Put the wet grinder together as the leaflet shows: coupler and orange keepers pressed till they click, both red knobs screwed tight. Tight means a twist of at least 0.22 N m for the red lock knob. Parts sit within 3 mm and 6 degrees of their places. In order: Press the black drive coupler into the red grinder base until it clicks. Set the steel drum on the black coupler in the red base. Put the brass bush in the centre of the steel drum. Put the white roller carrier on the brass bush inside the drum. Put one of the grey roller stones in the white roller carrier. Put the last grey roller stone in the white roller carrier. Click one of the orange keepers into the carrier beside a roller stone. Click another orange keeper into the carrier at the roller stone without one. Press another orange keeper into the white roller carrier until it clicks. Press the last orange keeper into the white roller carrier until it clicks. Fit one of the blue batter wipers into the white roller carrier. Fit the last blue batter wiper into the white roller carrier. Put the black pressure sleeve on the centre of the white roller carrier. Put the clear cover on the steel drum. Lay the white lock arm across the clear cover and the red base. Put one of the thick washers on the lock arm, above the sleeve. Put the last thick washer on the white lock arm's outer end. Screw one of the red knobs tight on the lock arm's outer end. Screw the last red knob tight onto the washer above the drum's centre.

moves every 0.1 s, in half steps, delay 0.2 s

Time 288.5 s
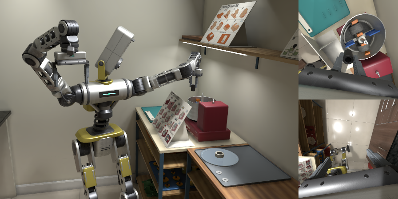C516 R422558511500600500415500448110e370534551 L580605716502600500586498449029e553564650

L552500499500530490500
L540502500500522492500
L526502500500514494500
L516500500500510496500
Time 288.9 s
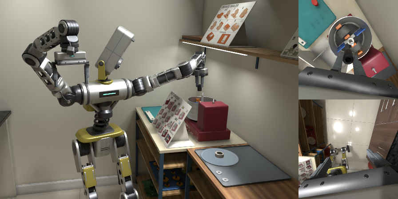C516 R422558511500600500415500448110e370534551 L591605715509600499573493432029e552564654

hold
L502500500
hold
hold
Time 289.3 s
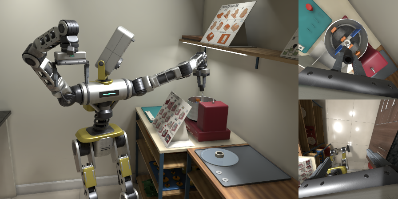C516 R422558511500600500415500448110e370534551 L593605715510599498570491429029e552563655

hold
hold
hold
L498500500
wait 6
L510504512
L518508522
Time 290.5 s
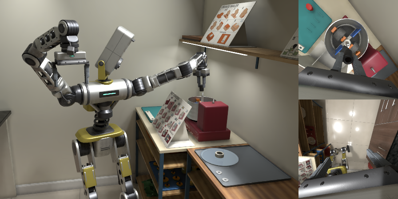C516 R422558511500600500415500448110e370534551 L593605715510599498570491429029e552563655

L516514520
L510516512
L504516504
L500518502500502500500
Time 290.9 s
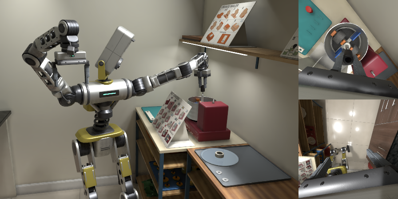C516 R422558511500600500415500448110e371534551 L596608719510599498570491429029e553565660

L500524500500502504500
L502528500502500508500
L504528500502500514500
L504524500502500516500
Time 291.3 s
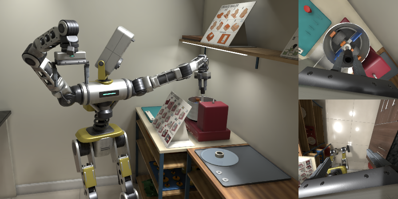C516 R422558511500600500415500448110e370534551 L596613719507600498569494428029e553567660

L502504500502500510500
L500486500
L500494500
L500516500
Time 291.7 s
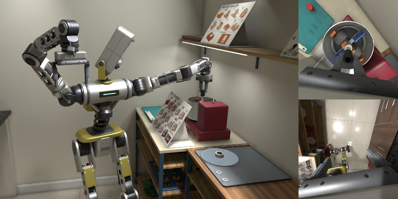C516 R422558511500600500415500448110e370534551 L597614719500600500570500428029e554570662

L500538500
L500550500
L500548500
L500538500
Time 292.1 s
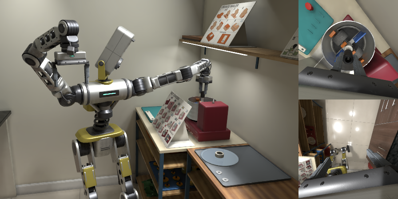C516 R422558511500600500415500448110e370534551 L596621719500600500570500428029e555572661

L500526500
L500518500
hold
hold
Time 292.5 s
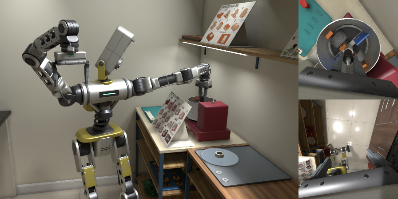C516 R422558511500600500415500448110e370534551 L597627719500600500570500428029e555574660

hold
L500504500500500500513
hold
hold
hold
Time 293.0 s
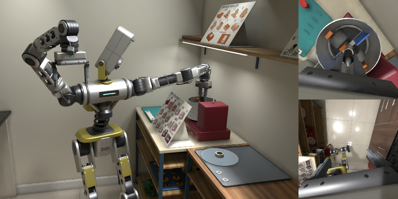C516 R422558511500600500415500448110e370534551 L596628719500600500570500428042e555574660

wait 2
L500478500500500500523
L500454498
L498430488
L494422472500504500500
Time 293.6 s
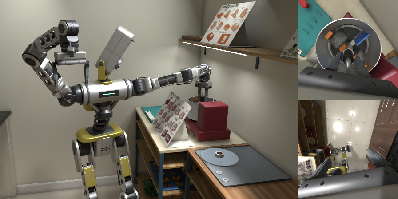C516 R422558511500600500415500448110e371534551 L596625719500600500570500428065e555572660

L483436436500510500500
L475458400500514500500
L471470380500516502500
L471474376500516502500
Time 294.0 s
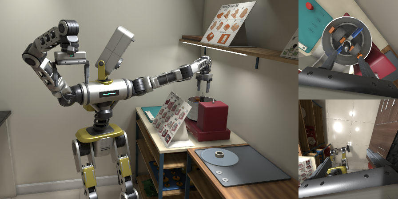C516 R422558511500600500415500448110e371534551 L594611710501600500566499425065e553566647

L475478376498518502500e469498388
L481480376498522502500e457488399
L489482374500526502500e445476409
L495484374500530502500
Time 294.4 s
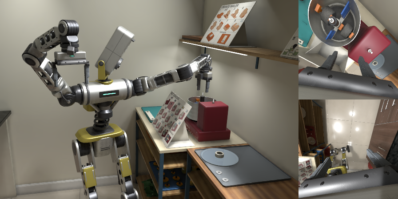C516 R422558511500600500415500448110e370534551 L589605683501600500556500417065e546563623

L501492374500530502500
L509504374498528502500
L513522378498530500500
L517540384500530500500
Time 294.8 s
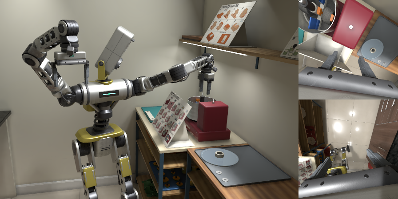C516 R422558511500600500415500448110e371534551 L588602657500600500538500407065e535562607

L519564398500526500500
L523584412498520500500
L523598426498516500500
L523604434500516500500
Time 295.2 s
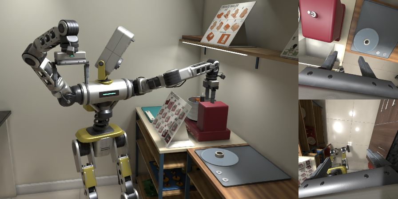C516 R422558511500600500415500448110e371534551 L591613633500600500518500402065e529570597

L523608438500516500500
L523608438498518500500
L523606440498518498500
L523602442500516498500
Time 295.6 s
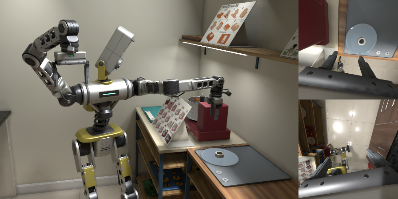C516 R422558511500600500415500448110e370534551 L597635619499600500506500400065e529583594

L521590448500514498500
L517574456498512500500
L514554468498508500500
L510540478500506498500
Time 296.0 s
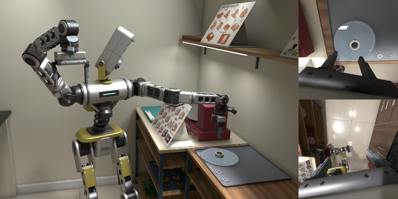C516 R422558511500600500415500448110e370534551 L601656607500600500494500400065e531593594

L506526486500504498500
L502516490
L502506496
hold
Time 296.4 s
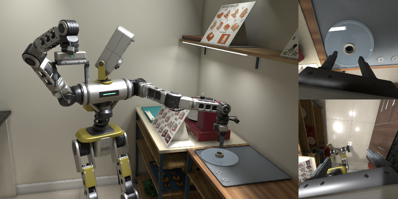C516 R422558511500600500415500448110e370534551 L603664602500600500490500400065e532597595

hold
L500500500
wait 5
L500518498
L502538498
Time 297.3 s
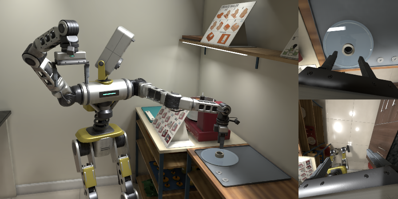C516 R422558511500600500415500448110e371534551 L603664602500600500490500400065e532597595

L502550500
L502550502502500500500
L500546502
L500536500
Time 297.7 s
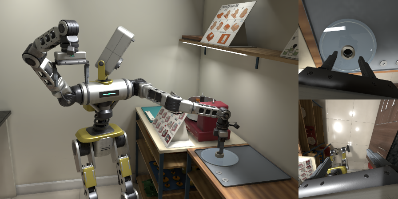C516 R422558511500600500415500448110e371534551 L603674602500600500490500400065e533602597

L500524500
L500516500
hold
hold
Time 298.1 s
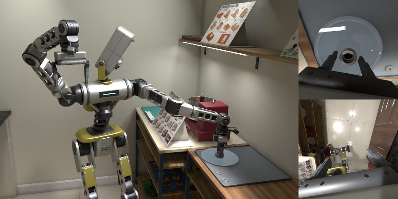C516 R422558511500600500415500448110e371534551 L603680602500600501490501400065e534606598

hold
L500500500500500500460
L500500500500500500460
L500500500500500500460
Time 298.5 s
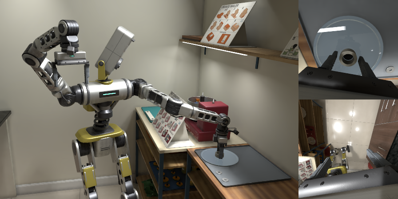C516 R422558511500600500415500448110e371534551 L603680602500600500490500400047e534606598

L500500500500500500490
L500500500500500500490
L500500500500500500490
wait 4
L500478502
L498454506
L492426518500494500500
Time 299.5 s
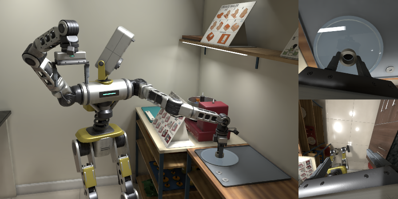C516 R422558511500600500415500448110e371534551 L603679602500600501490500400047e534605598

L486408532500490500500
L484392542500486500500
L483384548500484502500
L481382552500484502500
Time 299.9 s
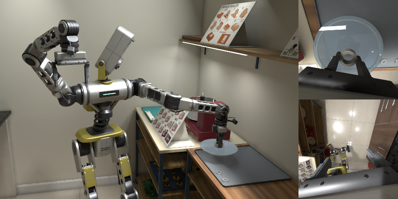C516 R422558511500600500415500448110e371534551 L601660608500600500497500400047e531595594

L479382552500484500500
L479380552500484500500
L481380552500484502500
L481380554500484502500
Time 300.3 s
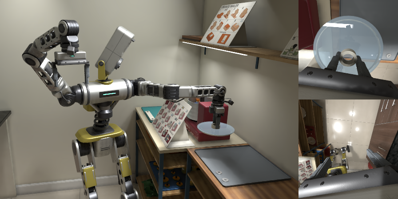C516 R422558511500600500415500448110e371534551 L597635619500600500509500400047e529581594

L481382554500482500500
L481384556502484500500
L481388562502484500500e502428538
L481404580500480500500e505424548
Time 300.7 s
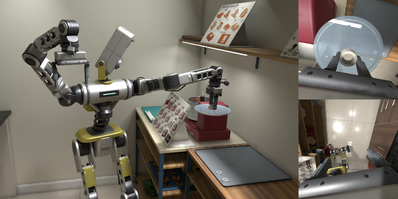C516 R422558511500600500415500448110e371534551 L593610631500600500521500402047e529568598

L481424598500476500500e515440554
L485452614500472502500e527462558
L489478624500472500500
L493498628500472500500
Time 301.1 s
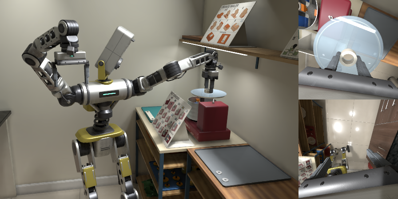C516 R422558511500600500415500448110e370534551 L589593651500600500537500407047e532555609

L496510630500472500500
L503520628502474500500
L511526626502476500500
L519534622500480500500
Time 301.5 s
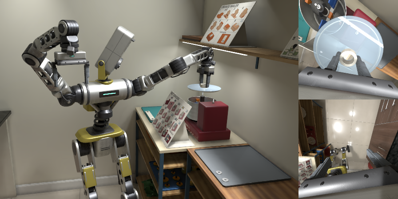C516 R422558511500600500415500448110e370534551 L588595678499600499555500417047e542553625

L523538622500482498500
L529542620502484498500
L529544614502486498500
L525550590500488498500
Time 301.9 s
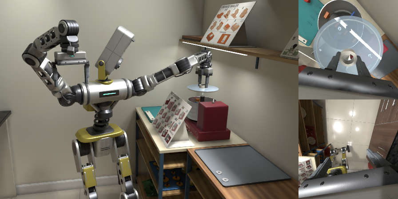C516 R422558511500600500415500448110e370534551 L593603704499600499566500425047e550558648

L519556564500490498500
L510552532
L506544510
L502530500
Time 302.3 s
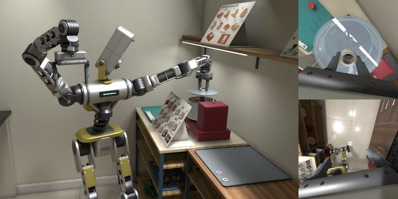C516 R422558511500600500415500448110e370534551 L596614719500600499572500430047e552565663

L500518498
hold
L500500500
hold
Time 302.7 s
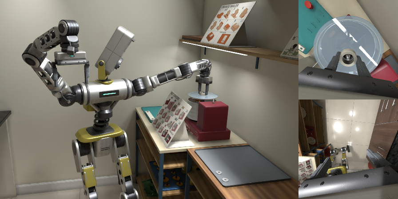C516 R422558511500600500415500448110e370534551 L597619719500600499571499430047e553566662

hold
hold
L498508498
L496516496502500502500
L498524496
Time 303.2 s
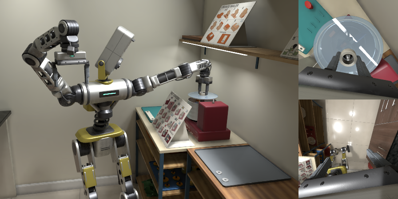C516 R422558511500600500415500448110e370534551 L597620719500600499571499430047e553567662

L500526498
L500526500
L500522500
L500518500
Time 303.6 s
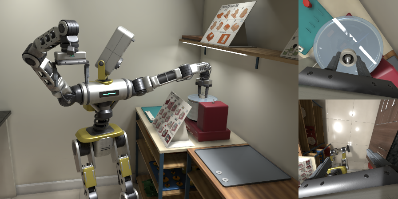C516 R422558511500600500415500448110e370534551 L596625719499600500571501430047e554568660

L500512500
L500506500
hold
hold
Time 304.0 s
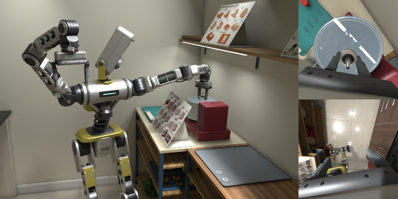C516 R422558511500600500415500448110e370534551 L596628719500600500571501430047e554569660

L500500500
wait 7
L500500500500500500514
hold
L498504502
hold
hold
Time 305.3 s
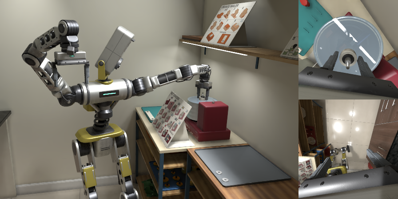C516 R422558511500600500415500448110e370534551 L596628719500600500571501430061e554569660

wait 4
L502500498
hold
hold
hold
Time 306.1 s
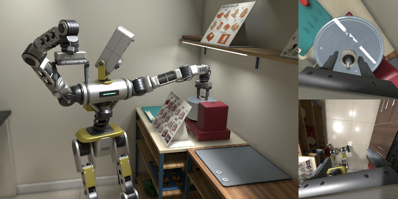C516 R422558511500600500415500448110e370534551 L596628719500600500571501430061e554569660

L500482500
L498462500
L498442500
L492432502500498500500
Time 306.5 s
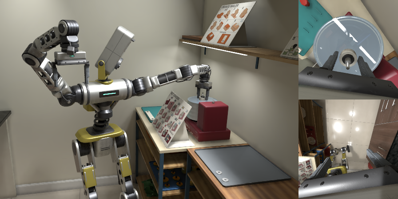C516 R422558511500600500415500448110e370534551 L596626719500600500571501430061e554568660

L468438510500488500500
L442456519500478500500
L434478521498476500500
L440494521500478500500
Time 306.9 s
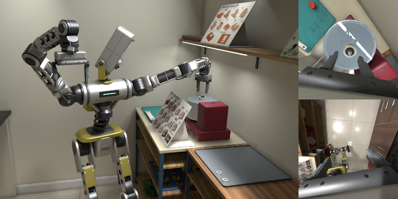C516 R422558511500600500415500448110e370534551 L592613720500600500575501434061e552563659

L454504517500484500500
L468504510500488500500
L478504506500492502500
L486502504
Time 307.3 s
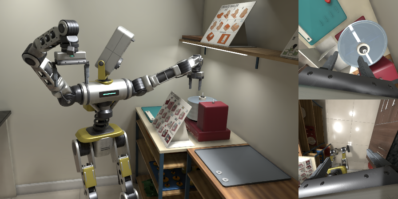C516 R422558511500600500415500448110e370534551 L580612724500600500584500446061e551561658

L492502502500498500500
hold
hold
hold
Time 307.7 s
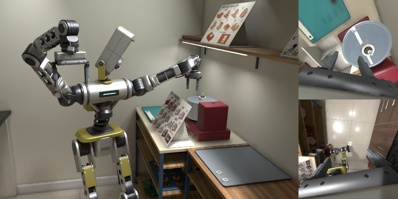C516 R422558511500600500415500448110e370534551 L578612725500600500586500448061e551561658

B496500505
B485500519
L498500504 B471499537
R500496508 L496500510 B460498551
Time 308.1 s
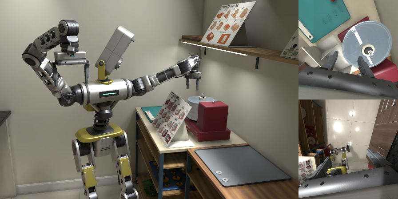C516 R423559512500600500415500447110e371534552 L576612727500600500586500449061e549561662

B455498556
L498500502 B458498552
L500500498 B469499540
B484499521
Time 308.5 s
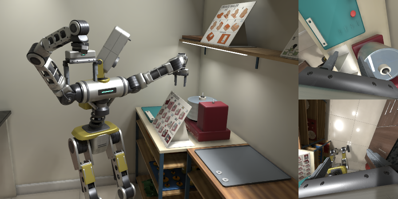C516 R431558527500600500424500435110e374534558 L551612762500600500593500463061e533561695

L505498493
R502504492
L503500496
hold
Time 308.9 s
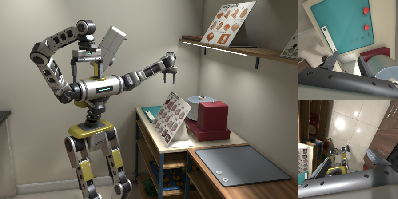C516 R434558532500600500428500431110e375534560 L540612773500600500595499468061e528561702

hold
hold
L488514500500496500481
L473532503500490500500
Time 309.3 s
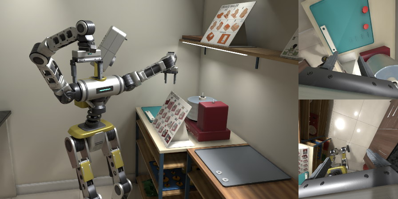C516 R434558531500600500427500431110e375534559 L541612773500600500595500468061e528561702

L460552506500482500500
L450566506500478500500
L437580508500474500500
L431590508500472500500
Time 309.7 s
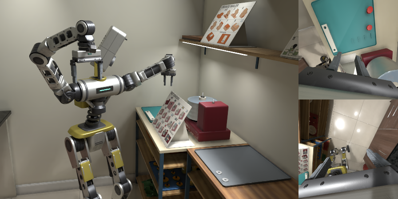C516 R434558531500600500427500431110e375534560 L534620774500600500597500477042e529563702

L429596508500470500500
L429596508500470500500
L431594506500472502500
L435590507502474502500
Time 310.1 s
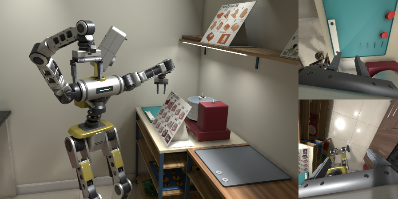C516 R434558531500600500427500431110e375534560 L520640775501600500600499498042e530568707

L446580505502476500500
L456566503500480500500
L469548504500486500500
L477534503500490500500
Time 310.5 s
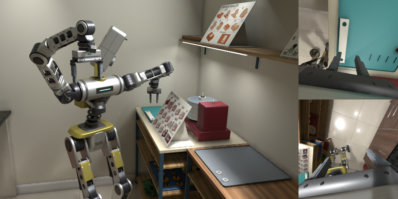C516 R434558531500600500427500431110e375534560 L507658776500600500599500516042e528574715

L485522501500492500500
L490514500
L496506501
hold
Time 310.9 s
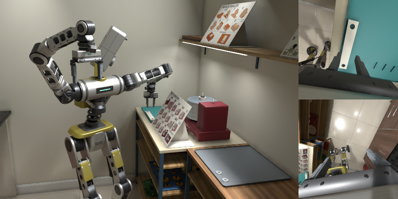C516 R434558531500600500427500431110e375534560 L502665777500600500597500523042e527576718

hold
L500500500
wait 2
L500518498
L500538498
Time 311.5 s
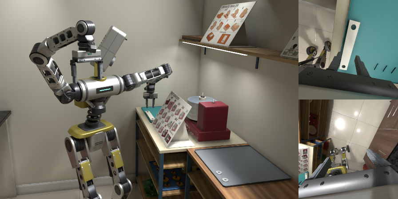C516 R434558531500600500427500431110e375534560 L502665777500600500597500523042e527576718

L501552496
L499556496
L499550496502500500500
L498538498
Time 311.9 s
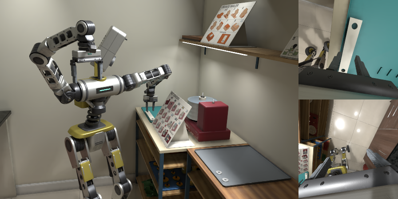C516 R434558531500600500427500431110e375534560 L502675776500600500597500523042e525579722

L500524500
L500516500
hold
L500502500
